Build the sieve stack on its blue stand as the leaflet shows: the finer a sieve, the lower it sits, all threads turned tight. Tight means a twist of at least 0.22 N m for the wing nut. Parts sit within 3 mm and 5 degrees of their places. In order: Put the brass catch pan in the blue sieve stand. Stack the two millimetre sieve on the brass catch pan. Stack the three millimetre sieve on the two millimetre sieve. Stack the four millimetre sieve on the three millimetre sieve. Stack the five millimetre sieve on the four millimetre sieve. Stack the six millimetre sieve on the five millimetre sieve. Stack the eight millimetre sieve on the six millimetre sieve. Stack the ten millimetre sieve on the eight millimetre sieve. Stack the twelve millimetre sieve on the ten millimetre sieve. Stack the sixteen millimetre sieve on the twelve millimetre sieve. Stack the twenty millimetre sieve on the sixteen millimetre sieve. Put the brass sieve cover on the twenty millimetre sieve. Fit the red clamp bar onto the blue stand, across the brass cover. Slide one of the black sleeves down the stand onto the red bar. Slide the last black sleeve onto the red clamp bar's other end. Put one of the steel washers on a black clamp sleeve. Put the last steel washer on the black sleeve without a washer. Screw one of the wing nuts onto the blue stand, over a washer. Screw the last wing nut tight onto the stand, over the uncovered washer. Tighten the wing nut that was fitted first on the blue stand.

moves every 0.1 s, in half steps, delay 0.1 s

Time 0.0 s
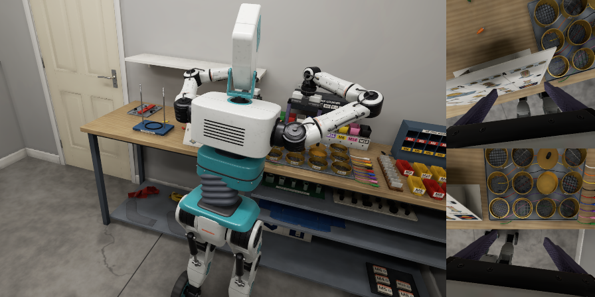C527 R604627564500600500591500458128e645572501 L539636606500600500591500458128e466587611

hold
R500494500 L500494500
R500482500e500482500 L500482500e500482500
R500472500e500470500 L500472500e500470500
R500474500e500470500 L500472500e500470500
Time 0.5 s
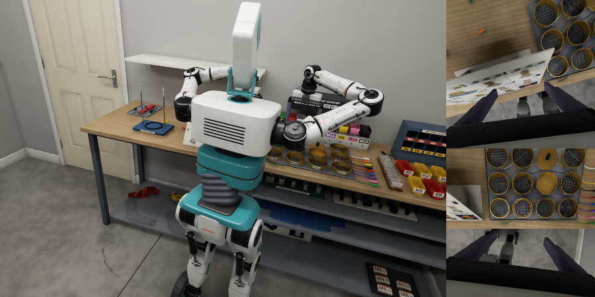C527 R604624564500600500591500458128e644570501 L539633606500600500591500458128e466586611

R500486500e500484500 L500486500
hold
hold
hold
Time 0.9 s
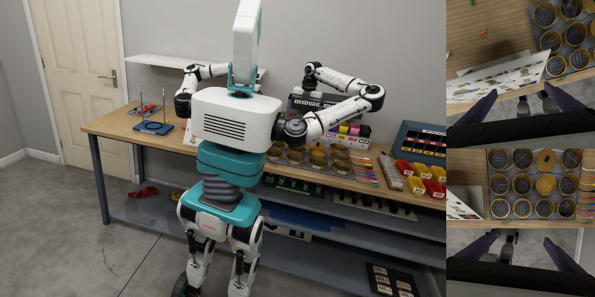C527 R604622564500600500591500458128e644566501 L539631606500600500591500458128e466582611

hold
R513510485500510500500
R528520469500520500500
R541528455500528500500
R547532446500534500500
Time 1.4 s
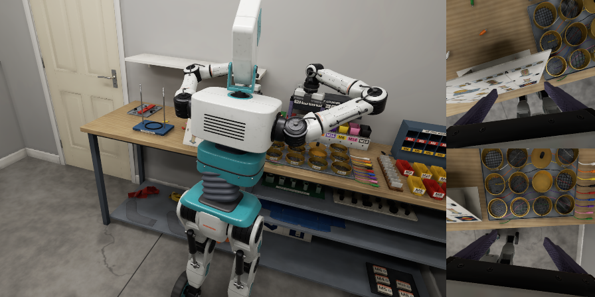C527 R607624561500600500587500451128e646568497 L538631606500600500591500458128e466582611

R548534443500536500500
R548534441500536500500
R547534440498536500500
R547536438498536499500
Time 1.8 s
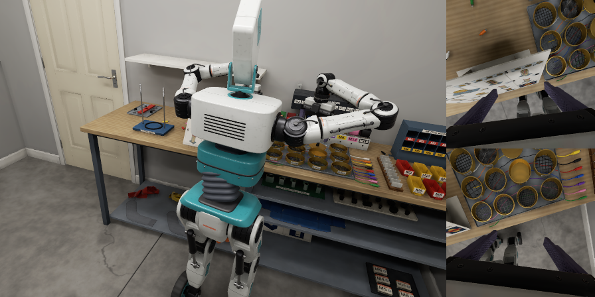C527 R617631548499600501571501430128e650578482 L539631606500600500591500458128e466582611

R543534439498536499500
R541532439500536500500
R539532437500536500500
R536530436498536499500
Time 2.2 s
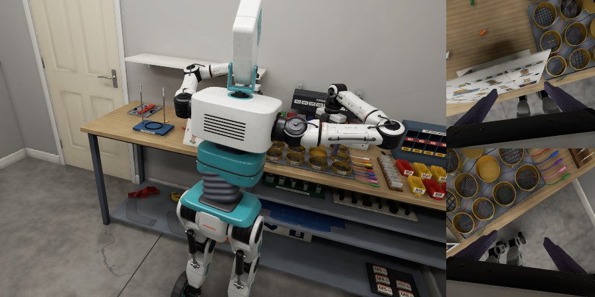C527 R627639535499600501550501413128e650589465 L539631606500600500591500458128e466582611

R533528439498536499500
R532528437500538500500
R530528435500538500500e465558440
R528528434498536500500e462554441 L502500500500498500489
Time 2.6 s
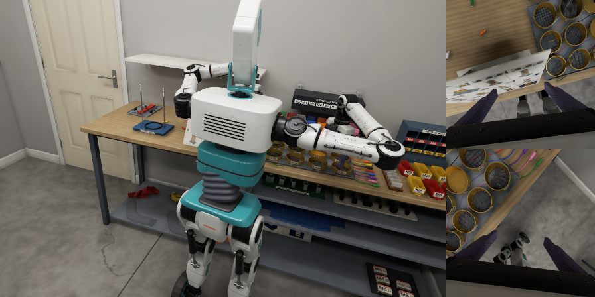C527 R635646519499600501520501402128e643604447 L539631606500600500591500458128e466582611

R523526433498536499500e455540439 L513506495500488500500e512490497
R522526429498536499500e448524434 L526512490500478500500e517478494
R523526425500536500500e438510428 L533514484500472500500e528484496
R522524421500536500500e431496426 L537514483500470500500e532490497
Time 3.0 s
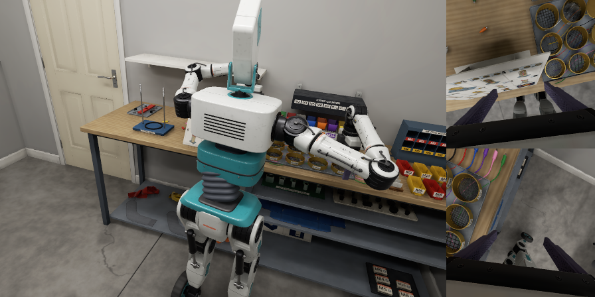C527 R640651506500600500496500400128e635610436 L541632605500600500594500466120e468579610

R521522421498536499500e429486433 L543518482500468500500e540496495
R517520422498536499500e428478439 L549520480500468500500e546502495
R517520422500536500500e423470442 L551522480500468500500
R515518423500534500500e425464452 L547520481502468500500
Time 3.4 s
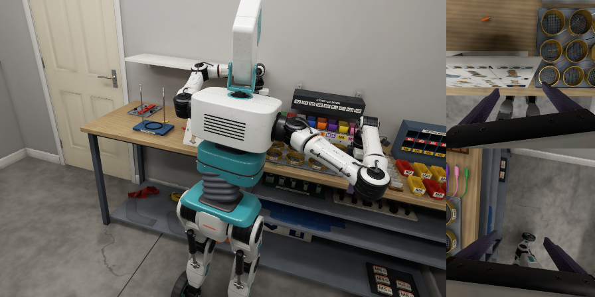C527 R644656489500600500468500405128e619608421 L551636601500600500599500490117e477578609

R513514431500530498500e436466466 L541516482501470498500
R508510447500524498500e449480475 L536514485500476498500
R503506470498512500500 L521508493500486500500
hold
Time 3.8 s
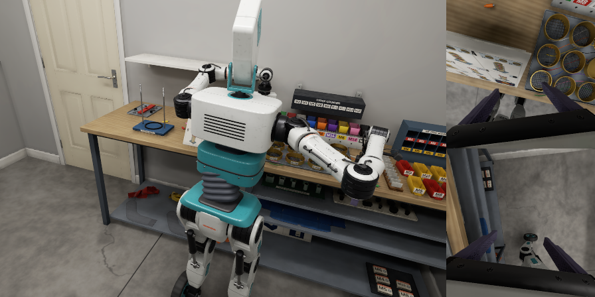C527 R647660474500600500448501415128e605602413 L560640597500600500599500512117e486579608

L500500500
R500500500500500500500
B500500499
R500500500 B500500489
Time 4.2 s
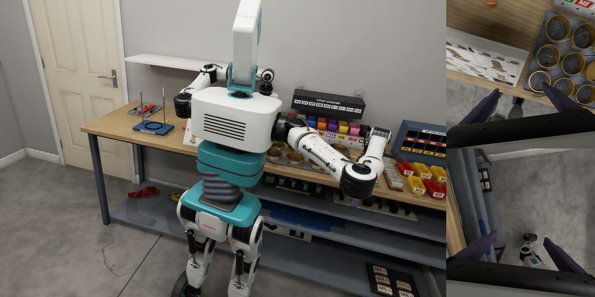C527 R647660473500600500447500415128e604602412 L561640597500600500599500514117e487579607

B500500473
R500500498 L502500500 B500500455
B500500444
L501500497 B500500442
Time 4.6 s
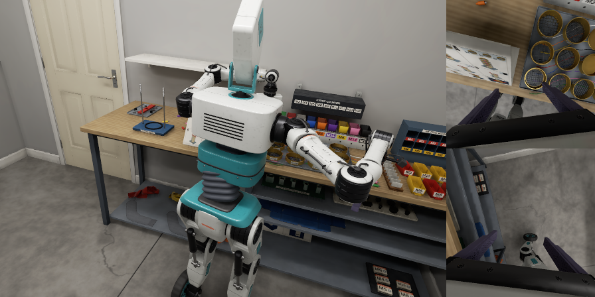C527 R645660463500600500440500420128e598602406 L568640593500600500600500506117e495579609

B500500448
B500500461
B500500479
L499500503 B502500489
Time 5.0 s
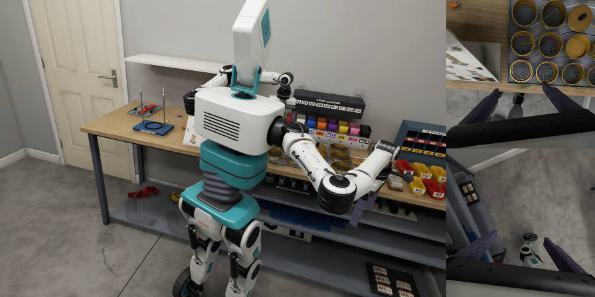C527 R638660443500600500429500430128e582602394 L582640584500600500600500491117e513579611

R499500503 B507500483
B515500468
R502502499 B522499452
B526498440
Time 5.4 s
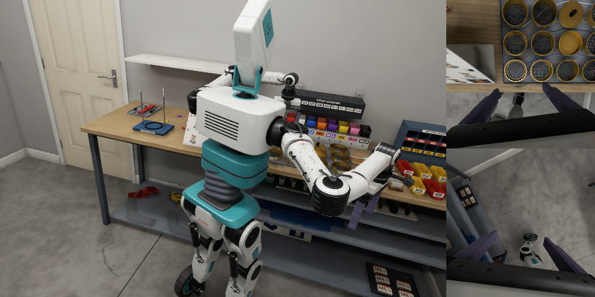C527 R636660439500600500425500434128e577602393 L589640582500600500599500485117e521579614

R501500497 L502500499 B528498434
B528498433
B527499438
B523499447
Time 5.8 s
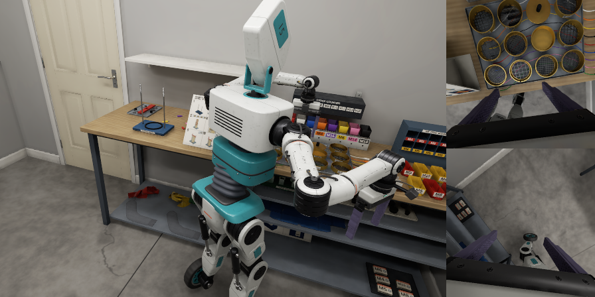C527 R631660425500600500413500450128e564602391 L612640575500600500594500466117e552579619

L500500500 B517499459
R500500500 B510499475
R500500500
R500500503 L497500503
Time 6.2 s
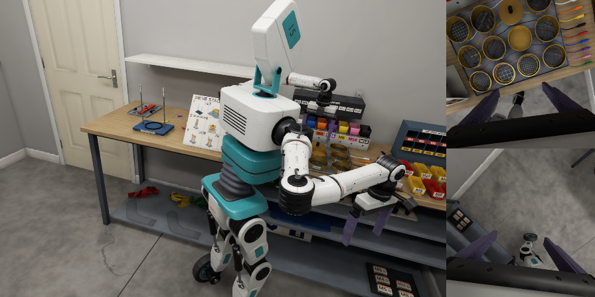C527 R626660416500600500408500462128e556602392 L627640567500600500589500454117e573579619

hold
hold
hold
E504500
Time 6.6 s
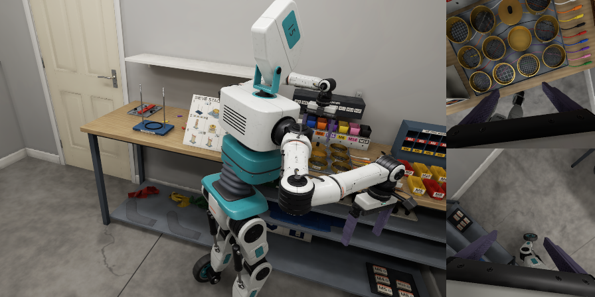C527 R626660417500600500408500462128e556602392 L626640568500600500589500454117e572579619

E524501
E555501
E587502
E608502
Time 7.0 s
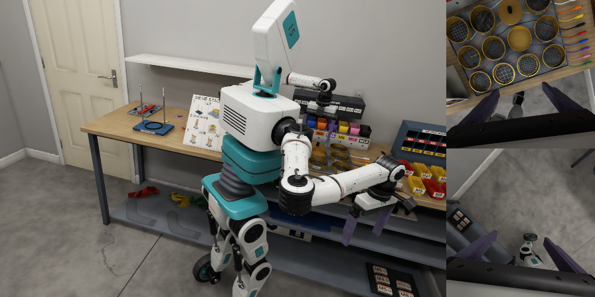C527 R626660417500600500408500462128e556602392 L626640568500600500589500454117e572579619

E611502
E594502
E561502
hold
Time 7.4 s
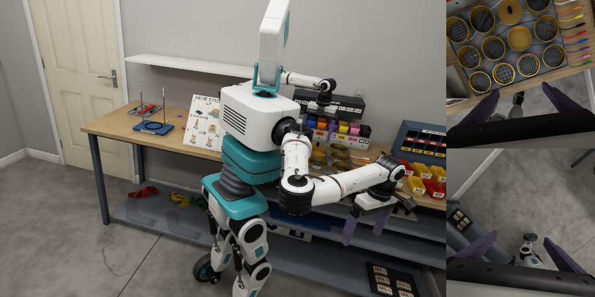C527 R626660417500600500408500462128e556602392 L627640568500600500589500454117e572579619

hold
hold
hold
hold
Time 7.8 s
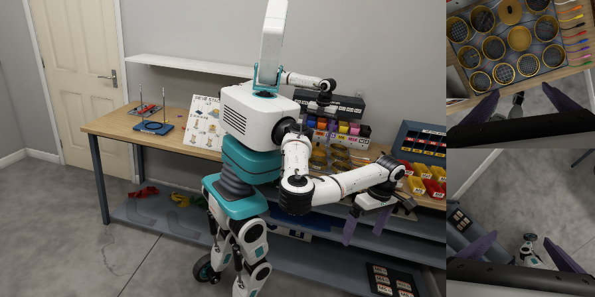C527 R626660417500600500408500462128e556602392 L627640568500600500589500454117e572579619

hold
L509510513500486500500
L517520525500472500500
L520528531500466500500
L520528531500464500500
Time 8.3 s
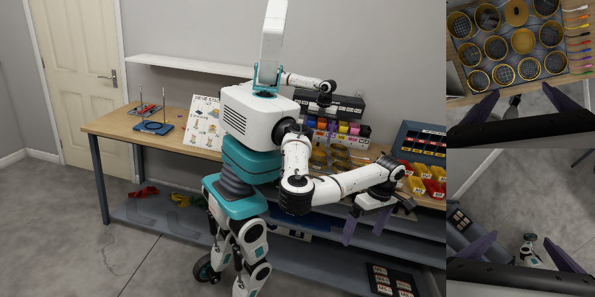C527 R626660417500600500408500462128e556602392 L629643571500600500594500467117e572580620

L522528530500464500500
L523528532500464500500
L525532536500464500500
L529538541500464498500
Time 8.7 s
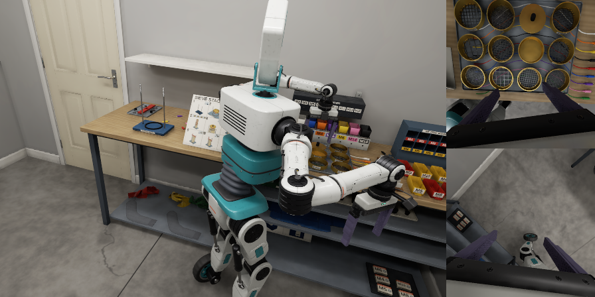C527 R626660417500600500408500462128e556602392 L634649578499600500600501493117e572583620

L531542543500466498500
L531542545500464500500
L533542542500464500500
L531542543502464500500
